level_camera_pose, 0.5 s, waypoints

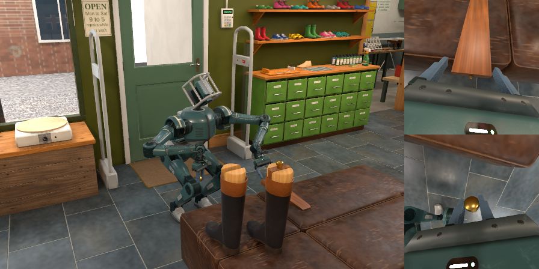R -12 990 1922, 1 100 -1, -61 0 -79, 31. L 451 1045 2101, 38 67 -64, -91 13 -40, 103. Base. Camera 1557, 0 34 94, 100 0 0
R497748731501600499439500421031 L613761775538567436409513460103 B500500500

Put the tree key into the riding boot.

R497747731501600499439500421029 L609765785553547429421558480094
